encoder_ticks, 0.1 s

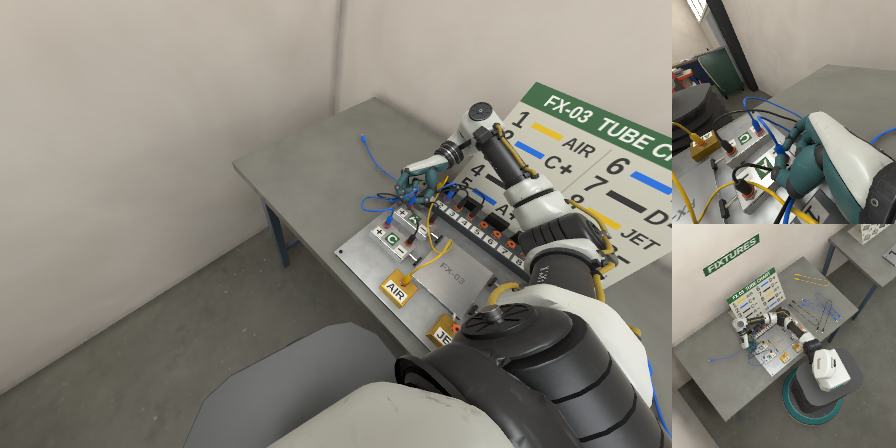R joints 23 68 84 127 -105 -24, 361 -397 50, -58 50 -64, 64 77 1, 2, tips 21 34 107, 18 56 108, 7 45 63, -10 43 56, -22 42 51. Torso joints 208. Base. Head -27 48. Camera 140 -39 487, 46 -30 -83, -45 -89 7
2307,2818,2999,3497,852,1777,2,21,34,107,18,56,108,7,45,63,-10,43,56,-22,42,51,208,0,0,2048,1742,2594

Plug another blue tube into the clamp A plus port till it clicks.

2301,2823,3000,3507,857,1771,0,18,40,104,19,53,105,7,44,69,-10,41,62,-21,40,56,207,0,0,2048,1742,2594
